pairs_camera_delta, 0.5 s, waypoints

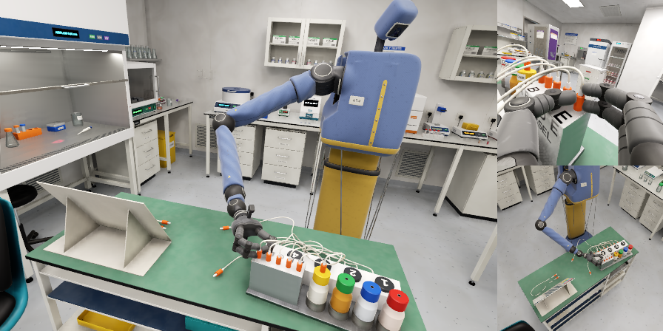R 36 270 828, 32 38 -87, -93 -7 -37, 6, tips 0 -16 158, 15 11 159, -15 14 160. Base. Camera 718, 6 -92 -38

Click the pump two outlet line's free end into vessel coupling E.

position x=+0 y=+0 z=+0 rotation rx=+0.3 ry=+0.1 rz=-0.3 grip=+20 thumb thumb_x=+0 thumb_y=-9 thumb_z=+1 index index_x=+0 index_y=+12 index_z=+1 middle middle_x=+0 middle_y=+11 middle_z=+0 | base forward=+0 left=+0 turn_left=+0.0
